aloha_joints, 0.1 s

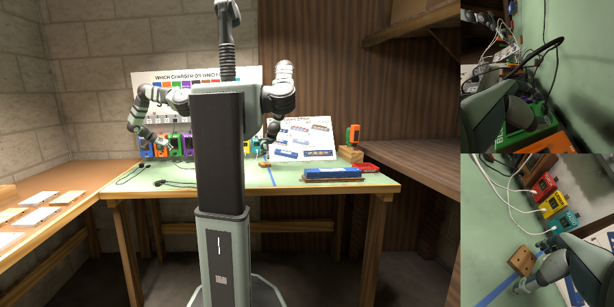R joints 121 -2 9 122 -12 32 -32, 435 -78 76, -1 0 -100, 83 55 -1, 78, tips 13 -7 104, 17 82 106, 3 86 105, -11 86 102. L joints 131 64 -46 79 -66 -28 -128, 362 545 100, 57 15 -81, -25 97 0, 34, tips 13 -16 104, 20 -62 105, 5 -62 105, -8 -34 56. Torso joints 830. Base. Camera -887 -302 447, 92 30 -25, 30 -95 -5
[2.281, 1.117, -0.806, 1.384, -1.148, -0.489, -2.235, 0.42, 0.013, -0.016, 0.104, 0.020, -0.062, 0.105, 0.005, -0.062, 0.105, -0.008, -0.034, 0.056, 2.119, -0.039, 0.160, 2.123, -0.212, 0.564, -0.562, 0.97, 0.013, -0.007, 0.104, 0.017, 0.082, 0.106, 0.003, 0.086, 0.105, -0.011, 0.086, 0.102, 0.830, 0.000, 0.000, 0.000]

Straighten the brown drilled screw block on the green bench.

[2.282, 1.117, -0.809, 1.386, -1.150, -0.489, -2.235, 0.42, 0.013, -0.016, 0.104, 0.020, -0.063, 0.105, 0.005, -0.063, 0.105, -0.008, -0.034, 0.055, 2.093, -0.045, 0.161, 2.104, -0.210, 0.574, -0.562, 0.98, 0.013, -0.007, 0.104, 0.018, 0.086, 0.105, 0.003, 0.086, 0.105, -0.011, 0.086, 0.102, 0.830, 0.000, 0.000, 0.000]
